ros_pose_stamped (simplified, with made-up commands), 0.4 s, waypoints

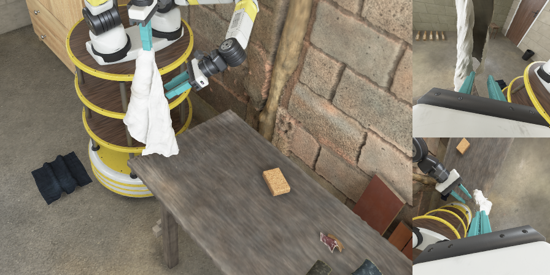R 590 -224 560, 7 0 -100, 63 -77 4, 2. L 576 -145 332, -37 -74 -56, -90 44 0, 35. Camera 1625 -768 1379, -55 42 -73, 58 82 3
right_pose: {position: {x: 0.5897, y: -0.2243, z: 0.5601}, orientation: {x: 0.941, y: 0.338, z: 0.032, w: 0.011}}
right_gripper: {position: 0.0018}
left_pose: {position: {x: 0.5760, y: -0.1448, z: 0.3318}, orientation: {x: 0.466, y: -0.750, z: 0.247, w: 0.399}}
left_gripper: {position: 0.0350}

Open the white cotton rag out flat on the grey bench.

right_pose: {position: {x: 0.5897, y: -0.2244, z: 0.5602}, orientation: {x: 0.940, y: 0.339, z: 0.032, w: 0.011}}
right_gripper: {position: 0.0002}
left_pose: {position: {x: 0.5557, y: -0.1842, z: 0.3221}, orientation: {x: 0.466, y: -0.750, z: 0.248, w: 0.399}}
